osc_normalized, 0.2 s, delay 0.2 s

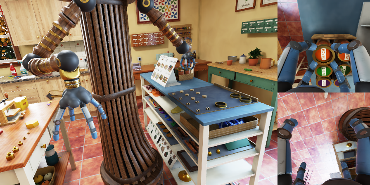R 376 -506 155, 0 0 -100, 0 100 0, 195, tips 0 -110 179, 109 0 179, 0 109 179, -109 0 179. L 57 867 122, 0 0 -100, 27 -96 0, 66, tips 0 43 178, 43 0 178, 0 -43 178, -43 0 178. Base. Camera 1030 -733 505, -71 62 -33, 68 73 -9

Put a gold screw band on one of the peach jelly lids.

[0.000, 0.000, 0.000, 0.000, 0.000, 0.000, -1.00, 0.000, 0.000, 0.000, 0.000, 0.000, 0.000, 0.000, 0.000, 0.000, 0.000, 0.000, 0.000, 0.000, 0.000, 0.000, 0.000, 0.000, 0.000, 0.26, 0.000, 0.064, 0.019, 0.090, 0.000, 0.025, -0.001, -0.083, 0.023, -0.089, 0.001, 0.023, 0.000, 0.000, 0.000]
